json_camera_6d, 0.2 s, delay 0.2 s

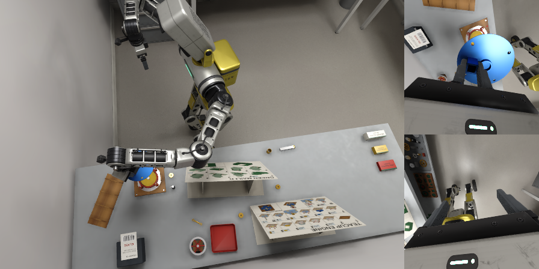R -308 -392 1220, -1 36 93, -40 -86 33, 110. L -288 152 982, -1 37 93, 39 -86 34, 24. Base. Camera 1329, 2 -36 -93
{"right": {"position": [-0.308, -0.392, 1.220], "rotation": [-0.918, 0.364, -0.156, -0.396, -0.858, 0.327], "gripper": 0.110}, "left": {"position": [-0.288, 0.152, 0.982], "rotation": [-0.923, -0.363, 0.129, 0.385, -0.857, 0.343], "gripper": 0.024}, "base": [0.000, 0.000, 0.000]}

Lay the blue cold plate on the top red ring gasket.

{"right": {"position": [-0.308, -0.393, 1.220], "rotation": [-0.918, 0.364, -0.157, -0.396, -0.858, 0.328], "gripper": 0.110}, "left": {"position": [-0.288, 0.168, 1.022], "rotation": [-0.956, -0.277, 0.100, 0.294, -0.890, 0.349], "gripper": 0.000}, "base": [0.000, 0.000, 0.000]}
